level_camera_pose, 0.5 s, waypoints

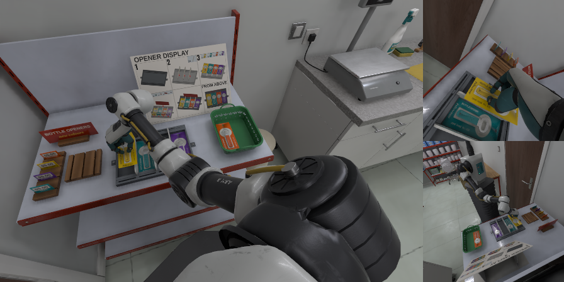R -322 605 439, 0 100 -1, -96 0 -29, 1, tips 16 35 123, 16 58 124, 7 45 63, -10 43 56, -22 42 51. Base. Head -46 51. Camera 1543, 0 78 63, 100 0 0
R420651360500600499404500471001t500500500i500500500m500500500r500500500l500500500 B500500500 E500500

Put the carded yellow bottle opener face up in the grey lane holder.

R415653358500600500404500472000t501509497i501493497m500500501r500500499
